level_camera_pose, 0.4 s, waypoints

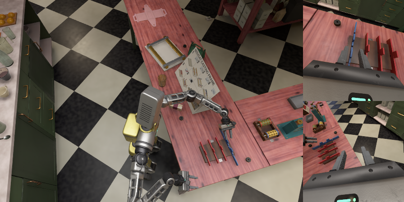R 235 1332 151, 85 53 -5, -5 0 -100, 46. L 563 1507 505, 21 62 -76, -96 0 -27, 31. Base. Camera 2547, -3 87 49, 100 3 0
R559833288585553495495500400046 L641877376521562424404500473031 B500500500

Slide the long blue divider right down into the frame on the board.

L642892372521562424404500473031
